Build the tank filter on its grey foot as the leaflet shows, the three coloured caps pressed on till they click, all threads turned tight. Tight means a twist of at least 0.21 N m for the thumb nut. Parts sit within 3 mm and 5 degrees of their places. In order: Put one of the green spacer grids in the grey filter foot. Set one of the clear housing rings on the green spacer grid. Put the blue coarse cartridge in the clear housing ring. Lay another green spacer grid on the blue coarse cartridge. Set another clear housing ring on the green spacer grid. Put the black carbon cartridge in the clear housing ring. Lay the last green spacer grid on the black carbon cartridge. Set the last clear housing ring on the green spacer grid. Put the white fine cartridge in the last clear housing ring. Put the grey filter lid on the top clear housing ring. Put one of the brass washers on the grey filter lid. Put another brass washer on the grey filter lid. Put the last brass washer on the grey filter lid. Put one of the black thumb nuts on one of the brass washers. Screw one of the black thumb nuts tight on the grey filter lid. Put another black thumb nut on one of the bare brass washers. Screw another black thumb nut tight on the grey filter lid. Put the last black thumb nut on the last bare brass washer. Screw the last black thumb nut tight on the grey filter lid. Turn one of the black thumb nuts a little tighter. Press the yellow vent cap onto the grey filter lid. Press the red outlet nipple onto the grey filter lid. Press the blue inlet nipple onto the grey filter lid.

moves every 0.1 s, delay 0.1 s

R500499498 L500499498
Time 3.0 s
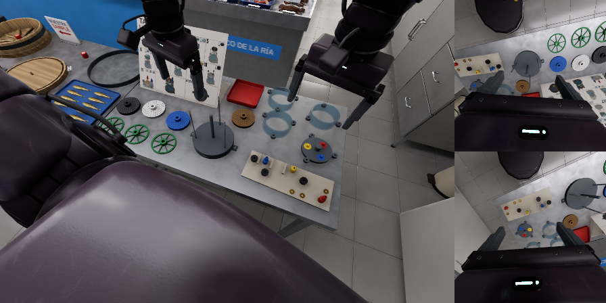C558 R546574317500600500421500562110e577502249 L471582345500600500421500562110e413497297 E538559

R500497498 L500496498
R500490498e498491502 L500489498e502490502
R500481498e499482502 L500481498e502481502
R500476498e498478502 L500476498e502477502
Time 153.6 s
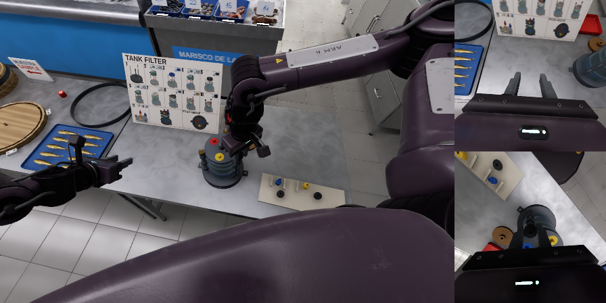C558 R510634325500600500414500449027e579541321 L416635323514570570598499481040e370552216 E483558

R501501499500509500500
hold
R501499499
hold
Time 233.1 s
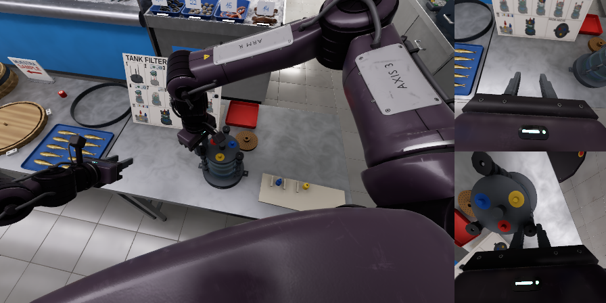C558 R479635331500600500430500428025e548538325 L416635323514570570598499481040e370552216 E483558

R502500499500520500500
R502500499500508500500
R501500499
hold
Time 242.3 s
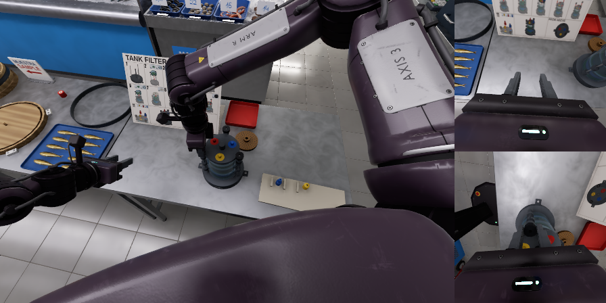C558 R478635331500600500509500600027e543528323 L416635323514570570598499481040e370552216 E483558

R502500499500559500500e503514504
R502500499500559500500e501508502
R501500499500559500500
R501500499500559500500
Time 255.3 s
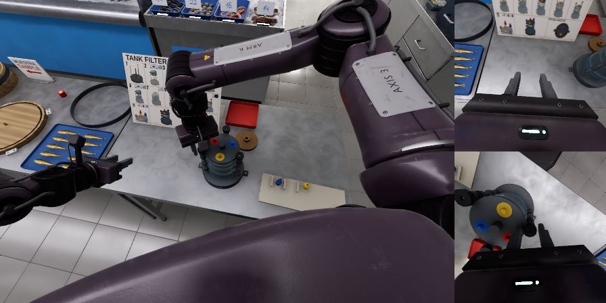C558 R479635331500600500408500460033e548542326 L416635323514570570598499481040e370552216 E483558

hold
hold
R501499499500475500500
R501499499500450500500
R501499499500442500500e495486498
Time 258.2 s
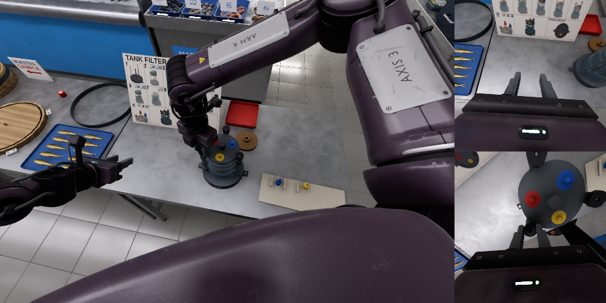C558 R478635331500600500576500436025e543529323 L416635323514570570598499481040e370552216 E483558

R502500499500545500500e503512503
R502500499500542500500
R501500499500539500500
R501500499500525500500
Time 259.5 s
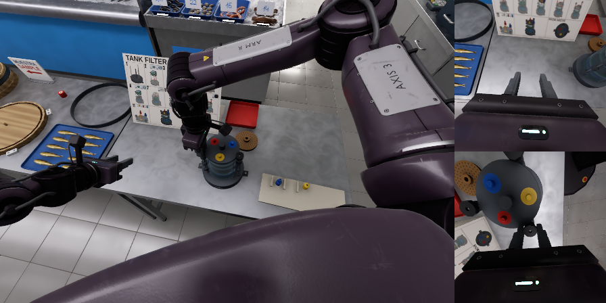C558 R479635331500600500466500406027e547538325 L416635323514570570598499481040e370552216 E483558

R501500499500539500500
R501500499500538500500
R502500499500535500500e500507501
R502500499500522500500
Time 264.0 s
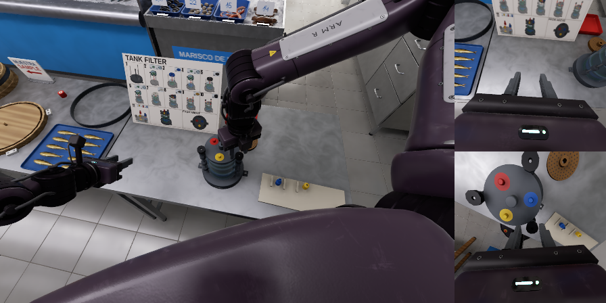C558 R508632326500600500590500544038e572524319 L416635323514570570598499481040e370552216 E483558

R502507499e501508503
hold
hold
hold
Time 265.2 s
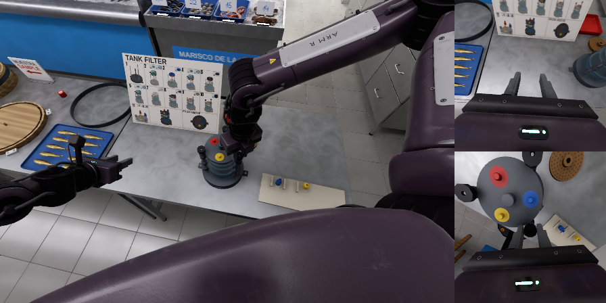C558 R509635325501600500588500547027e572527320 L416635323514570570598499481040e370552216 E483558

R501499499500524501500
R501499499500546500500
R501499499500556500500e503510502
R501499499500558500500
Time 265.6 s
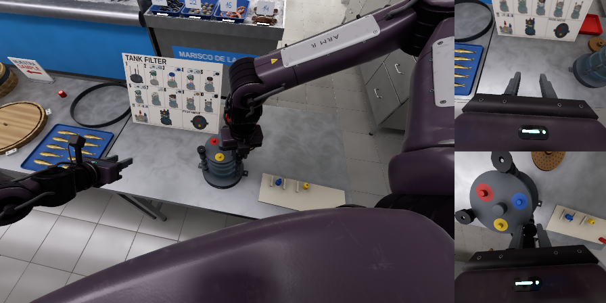C558 R509635325500600500600500503027e574530320 L416635323514571570598499481040e370552216 E483558

R501499499500558500500
R500499499500557500500e502509502
R500499499501551500500
R500500499501544500500
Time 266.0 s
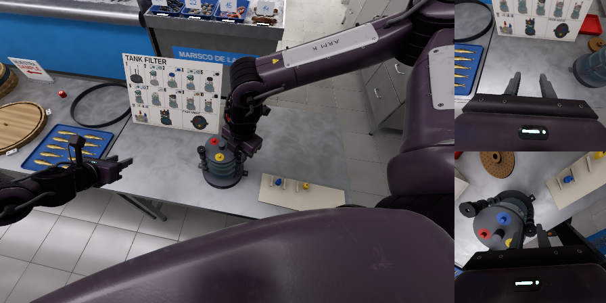C558 R509635325500600500568500427026e576534321 L416635323514570570598499481040e370552216 E483558

R500500499500542500500
R500500499500539500492e501505501
R500500499500525500500
hold
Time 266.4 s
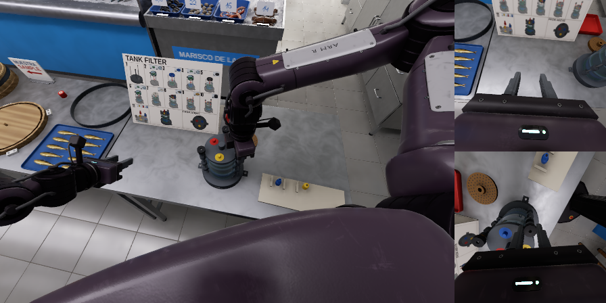C558 R509635325500600500519500402026e577537321 L416635323514570570598499481040e370552217 E483558

hold
hold
hold
R501500499500517500500
R501500500500533500500
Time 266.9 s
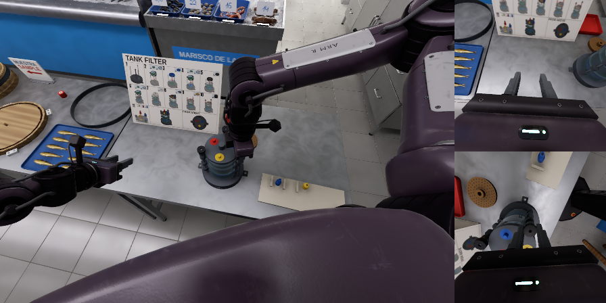C558 R509635325500600500513500401026e577537321 L416635323514570570598499481040e370552217 E483558

R501500500500538500500
R501500499500538500500e501505501
R501500499500538500500e501500500
R501500499500538500500e498494500
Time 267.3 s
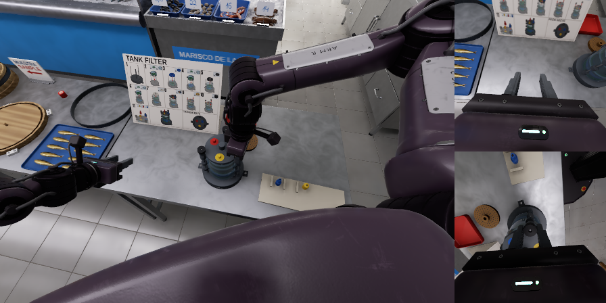C558 R509636325500600500459500409027e578540322 L416635323514570570598499481040e370552217 E483558

R501499499500537500500
R501499499500535500500e498501501
R501499499500523500500
hold
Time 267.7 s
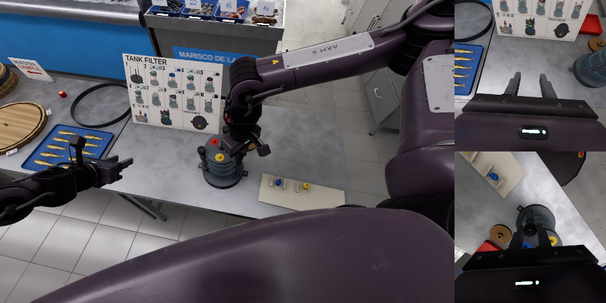C558 R509636325500600500421500439027e577539321 L416635323514570570598499481040e370552216 E483558

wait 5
R501499498
hold
hold
R501499498500501500510
R501499498500500500507
hold
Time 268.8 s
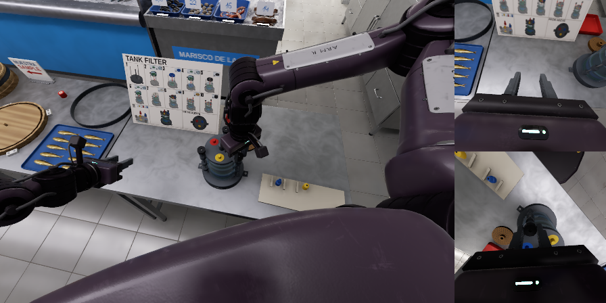C558 R509636325500600500419500442027e577539321 L416635323514570570598499481040e370552216 E483558

hold
hold
hold
hold
hold
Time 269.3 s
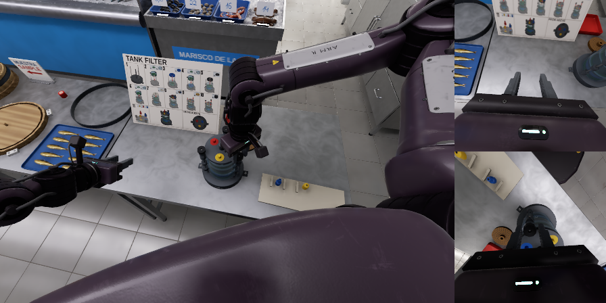C558 R509636325500600500419500442034e577539322 L416635323514570570598499481040e370552217 E483558

hold
R501500499
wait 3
R501494500
R502487499500500500497
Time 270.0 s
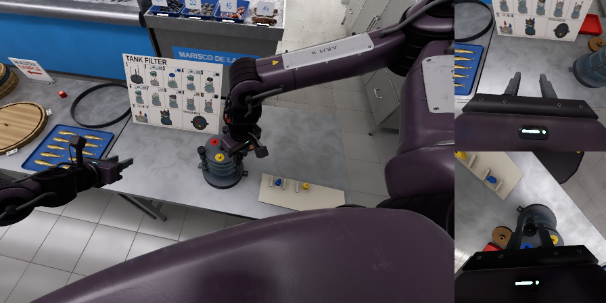C558 R509636325500600500419500442034e577539321 L416635323514570570598499481040e370552217 E483558

R506477498e505480494
R513472497500499500500e510476490
R527487495500494500500e524490487
R541509493500489500500e535505484
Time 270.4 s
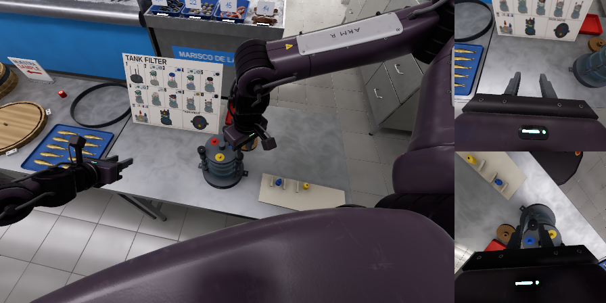C558 R513626325500600500420500440031e581532319 L416635323514570570598499481040e370552216 E483558

R547522493500488500500
R546527493500489500500
R544528493500490500500
R543528493500490500500
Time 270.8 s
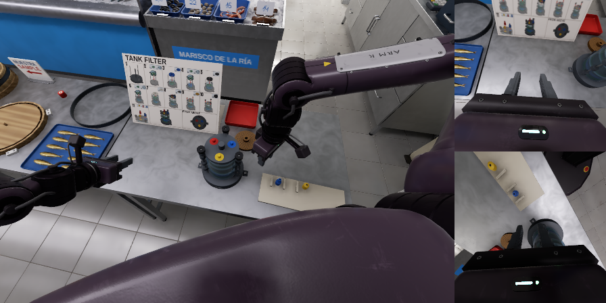C558 R532636322500600500431500427031e597537310 L416635323514570570598499481040e369552216 E483558

R543528492500489500500
R544528492500489500500e532526467
R543528492500490500500e530525464
R545528493501490499500e524518463
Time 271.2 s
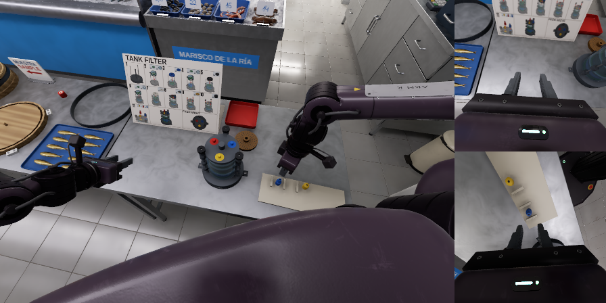C558 R551649319500600499444499417031e612547297 L416635323514570570598499481040e369552217 E483558

R544528494501489500500e519512465
R542528493500490500500
R535527494500491500500
R527525495501493500500
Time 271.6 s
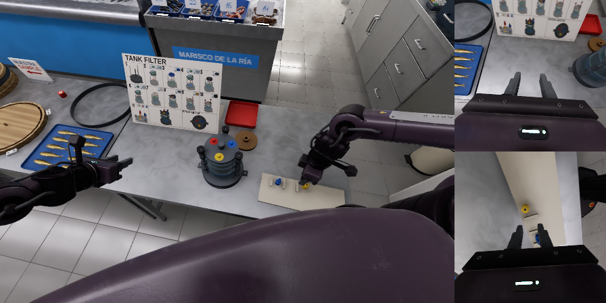C558 R570661317500600499457499410031e621553281 L416635323514570570598499481040e369552217 E483558

R516521497501496499500
R505514499
R500506499
hold
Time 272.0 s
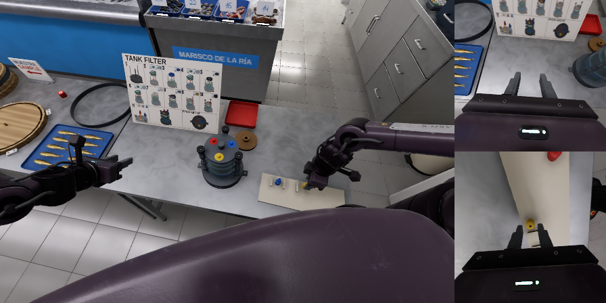C558 R575669316500600500462500408031e621553280 L416635323514571570598500481040e369552217 E483558

R500499498
hold
hold
hold
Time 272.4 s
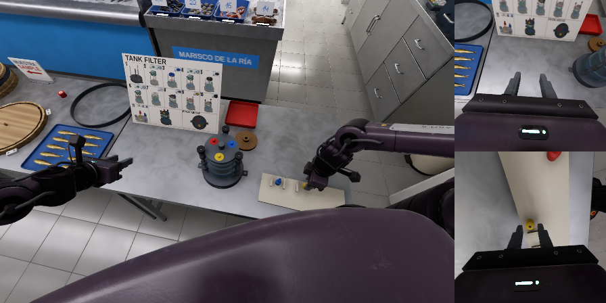C558 R575669316500600500462500408031e622554280 L416635323514570570598500481040e369552217 E483558

R499499500
hold
R499499499
hold
hold
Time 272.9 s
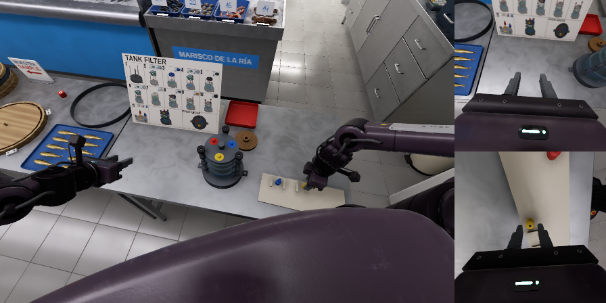C558 R575669316500600500462500408031e622554280 L416635323514571570598500481040e369552217 E483558

R500500499
R500502499
R501505499
R501509499
R500513499
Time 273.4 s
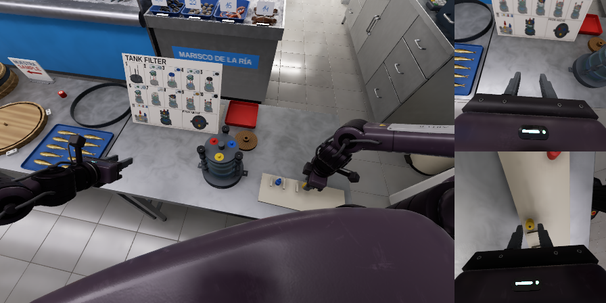C558 R575671316501600500462500408031e621554281 L416635323514570570598499481040e369552217 E483558

R500513499e496504507
R500510499e498505504
R500505498
R500501499
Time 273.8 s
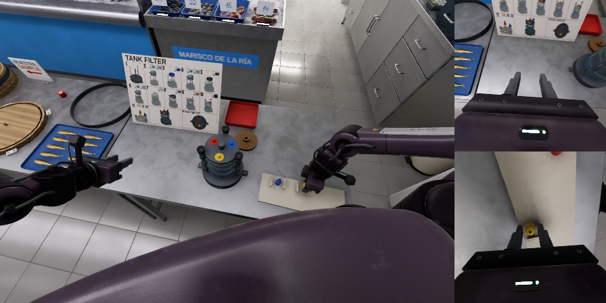C558 R575676316500600500462500408031e620555283 L416635323514571570598500481040e369552217 E483558

hold
R500499499500500501481
hold
R500500499500500500500
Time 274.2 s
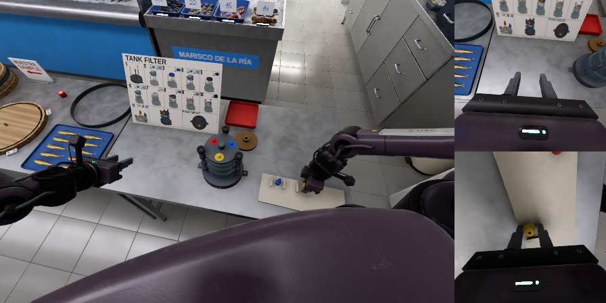C558 R575677316500600500462500408031e620556283 L416635323514571570598500481040e369552217 E483558

hold
R500499499
hold
hold
hold
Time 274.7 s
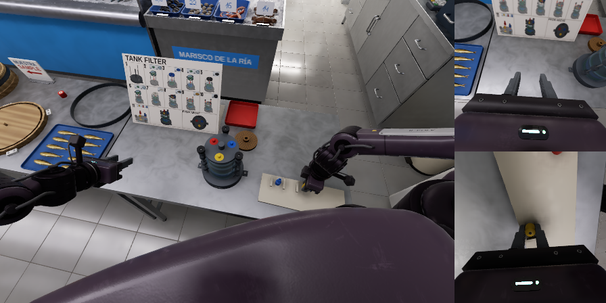C558 R575677316500600500462500408020e620556283 L416635323514571570598500481040e369552217 E483558

R500494499
R500487499
R500475499
R498464499
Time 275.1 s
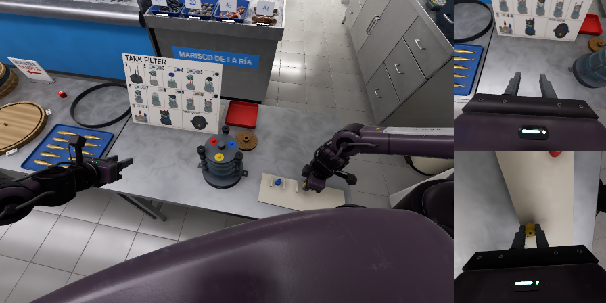C558 R575674316500600500462500408020e621555282 L416635323514571570598500481040e369552217 E483558

R492456500
R485453501500499500500
R476456502500492500500
R467461503499485499500
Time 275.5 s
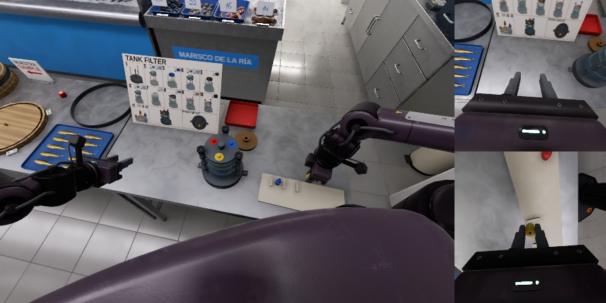C558 R570654317499600501464500407020e623552275 L416635324514570570598500481040e369552217 E483558

R460468504499481499500
R455474506500479500500
R452478505500480500500e475495547
R452480504500481500500e469491548
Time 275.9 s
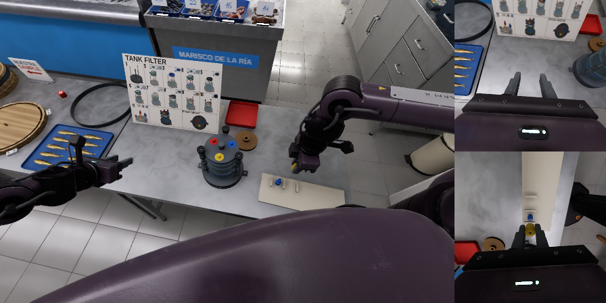C558 R553640319500600500492500400020e618552287 L416635323514571570598500481040e369552217 E483558

R452480505500480500500e463483545
R451481505500480500500e459475543
R451480505500481500500e454468538
R452480505500481500500e453462530
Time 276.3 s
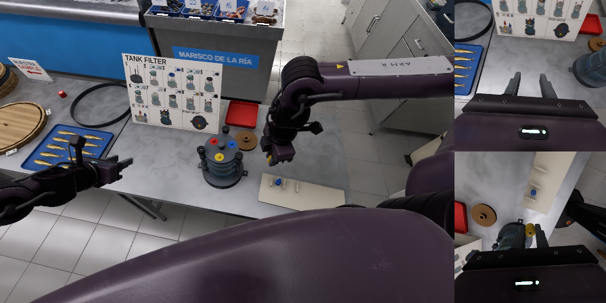C558 R531632321500600500522500402020e603544307 L416635323514571570598499481040e369552217 E483558

R453481505500481501500e450460522
R453481505500481501500e452470517
R453480505500481500500
R454482505500481500500
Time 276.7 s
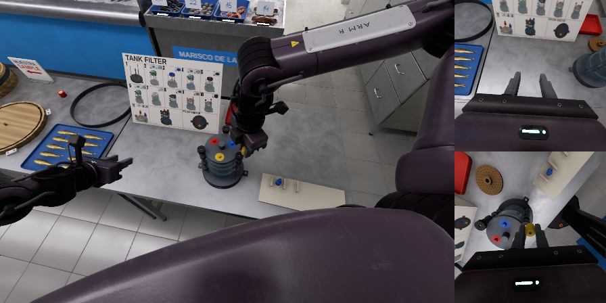C558 R510623324500600500549500413020e582529317 L416635323514570570598499481040e370552216 E483558

R459492504500483501500
R468503503500487501500
R483510502500493501500
R495511501
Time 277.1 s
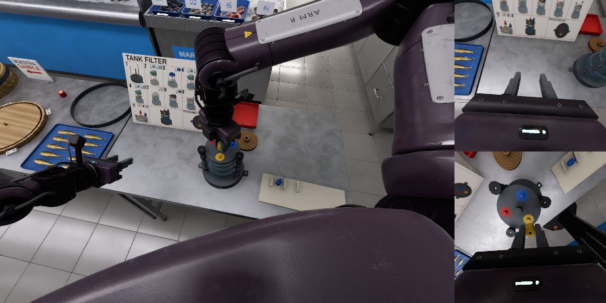C558 R494622326501600500568500426020e564526322 L416635323514570570598499481040e370552216 E483558

R502507499
hold
hold
hold
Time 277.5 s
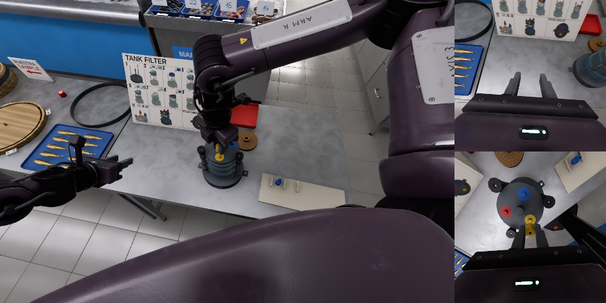C558 R493624326500600500568500427020e562528322 L416635323514570570598499481040e370552216 E483558

hold
R501500500500499500500
hold
R502499499500500500500
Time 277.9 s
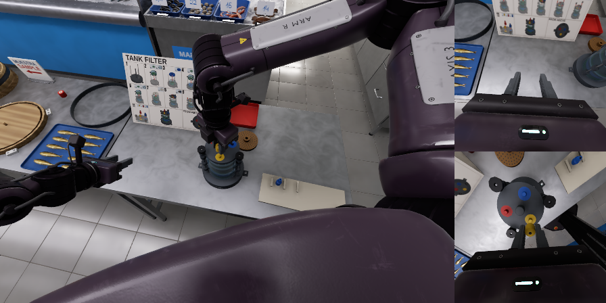C558 R493624326500600500569500427020e562528323 L416635323514570570598499481040e370552216 E483558

hold
R501499499
hold
L501499499
R502500499
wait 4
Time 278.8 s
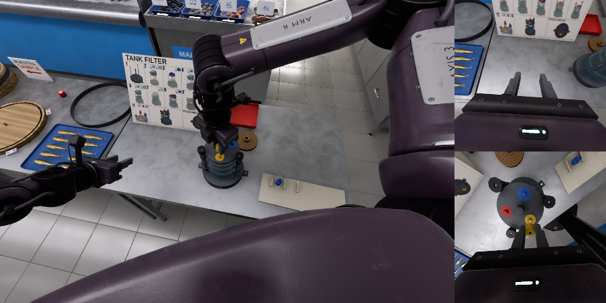C558 R493624326500600500568500427020e562528323 L416635323514570570598499481040e370552216 E483558

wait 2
R502505499
R502511499
R502516499e494505502
R501519500
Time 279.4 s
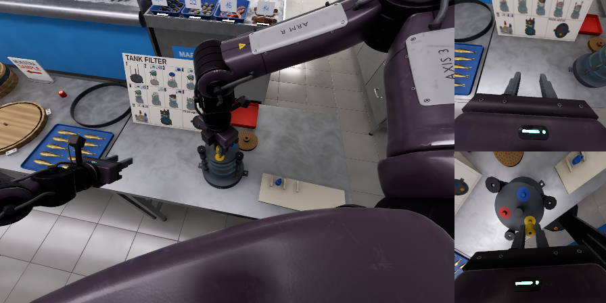C558 R493628326500600500569500427020e562529323 L416635323514570570598499481040e370552216 E483558

R501516500
R502511499
R502508499
R502507499
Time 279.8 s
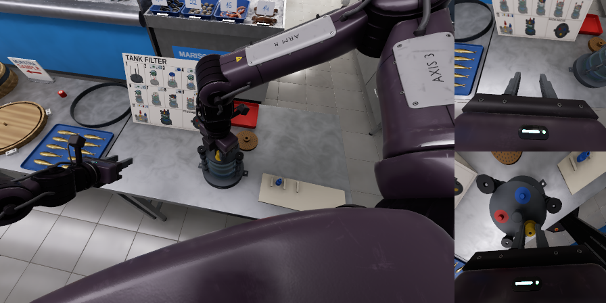C558 R494634326500600500569500427020e560532324 L416635323514570570598499481040e370552216 E483558

R502507499
R502507499
hold
hold
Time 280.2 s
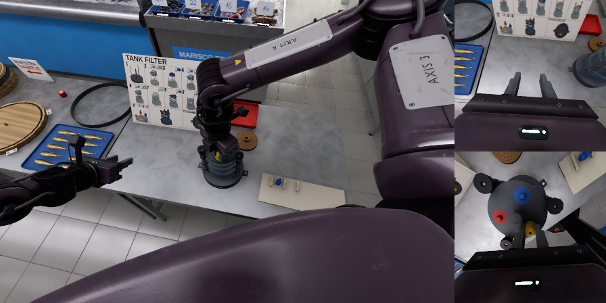C558 R493636327500600500569500427020e560533325 L416635323514570570598499481040e370552217 E483558

hold
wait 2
R502504499
R502501499
R502499499
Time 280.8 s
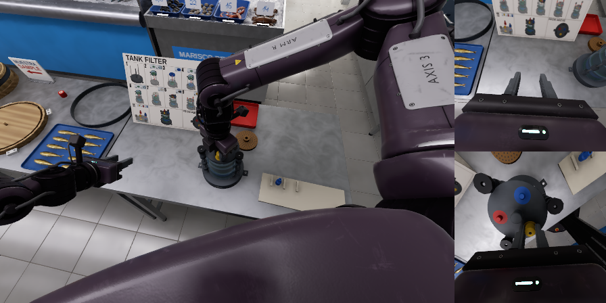C558 R493636327500600500569500427020e560533325 L416635323514570570598499481040e370552217 E483558

R502496499
hold
hold
hold
hold
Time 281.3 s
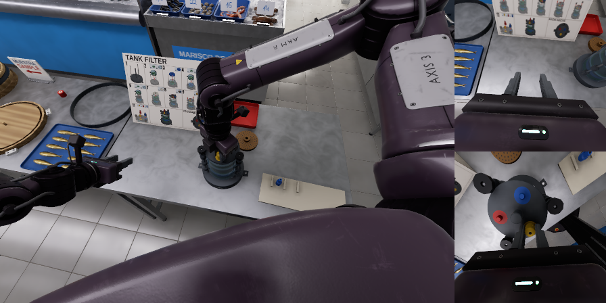C558 R494635326500600500569500427020e560533324 L416635323514570570598499481040e370552216 E483558

hold
R502497499500500500510
R502499499500500500509
hold
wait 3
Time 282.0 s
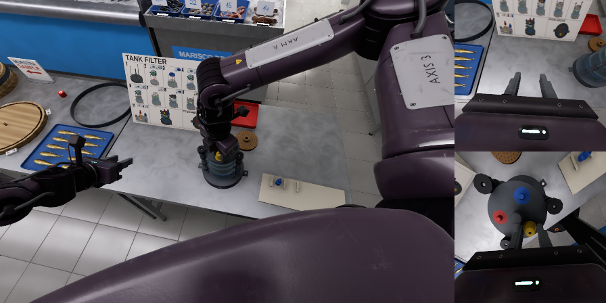C558 R493635326500600500569500427029e560533324 L416635323514570570598499481040e370552216 E483558

hold
R501494499
R501486499
R502474499
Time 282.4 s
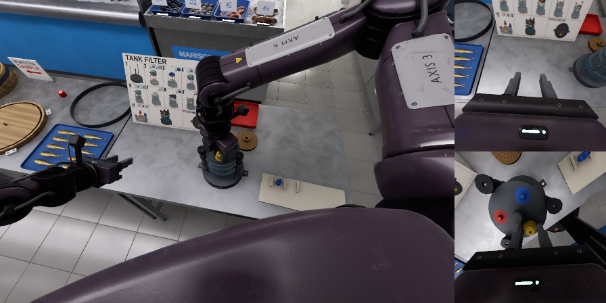C558 R493634326500600500568500427029e560533324 L416635323514570570598499481040e370552216 E483558

R507467497500502500497
R523476492500509500500e524489493
R540493486500517500500e538497491
R550505484500521500500
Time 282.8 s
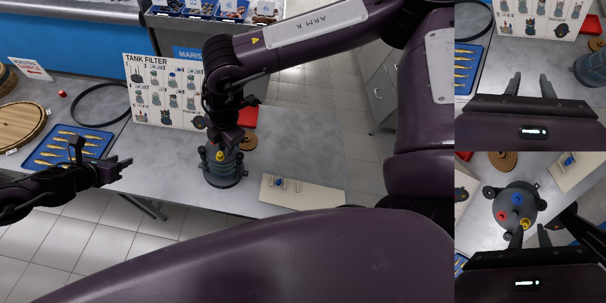C558 R500623324500600500561500421029e567528322 L416635323514570570598499481040e370552216 E483558

R552510484500522500500
R551512483499522500500
R550513483499522500500
R550513483500522499500
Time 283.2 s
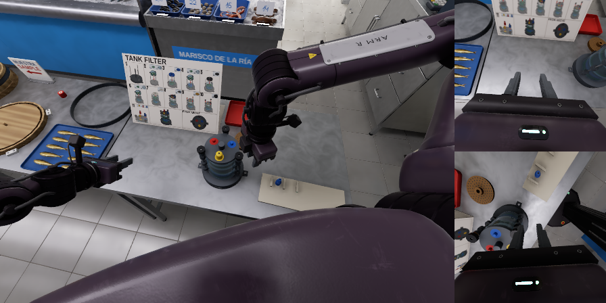C558 R522628317499600500531500405026e588532315 L416635323514570570598499481040e369552216 E483558

R550512483500522499500e544516467
R550512483500522500500
R550512484500522500500
R550513483500522499500
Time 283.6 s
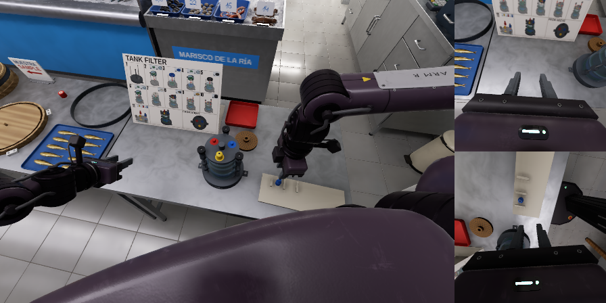C558 R544634310499600500498500400026e610541299 L416635323514570570598499481040e370552217 E483558

R549513482500521499500
R549513482500521500500e526528429
R550512483500522500500e517514428
R551512483500522499500e509497435
